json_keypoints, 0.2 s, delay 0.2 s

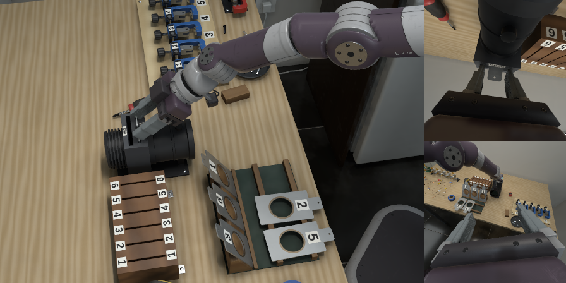R 379 7 418, 49 71 -50, 87 -42 25, 94. L 701 435 146, 54 49 -68, -68 74 -1, 45. Base. Camera 170 1004 1111, 32 -51 -80, -84 -54 1
{"right": {"points": [320.1, -79.1, 477.7, 329.5, 30.8, 403.6, 428.7, -17.7, 432.1]}, "left": {"points": [636.3, 376.0, 228.1, 679.2, 458.9, 145.9, 723.2, 410.9, 146.3]}, "base": [0.0, 0.0, 0.000]}

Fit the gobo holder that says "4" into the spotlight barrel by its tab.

{"right": {"points": [320.1, -79.0, 477.7, 329.6, 30.9, 403.7, 428.8, -17.6, 432.3]}, "left": {"points": [631.9, 372.8, 237.6, 671.2, 459.6, 155.3, 722.7, 403.5, 156.0]}}
